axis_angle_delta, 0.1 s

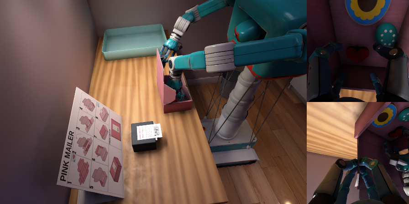R 501 -111 178, 54 35 -77, 5 89 45, 0, tips 0 -6 122, 8 0 123, 0 7 122, -7 0 123. L 471 70 59, 8 8 -99, -66 -75 -12, 84, tips 0 48 124, 49 0 123, 0 -49 123, -48 0 123. Base. Camera 605 751 795, -2 -66 -75, -99 9 -6

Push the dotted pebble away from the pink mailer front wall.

right position: 0.0 0.0 0.0; rotation: -0.91 -0.38 -0.18 0.1; gripper: 0.0; thumb: 0.0 2.8 -2.3; index: -3.9 -0.1 -4.2; middle: 0.1 -3.8 -3.9; ring: 4.0 -0.1 -5.3
left position: -0.1 -0.1 0.0; gripper: 8.4; thumb: 0.0 0.0 0.0; index: 0.0 0.0 0.0; middle: 0.0 0.0 0.0; ring: 0.0 0.0 0.0
base: 0.0 0.0 0.0
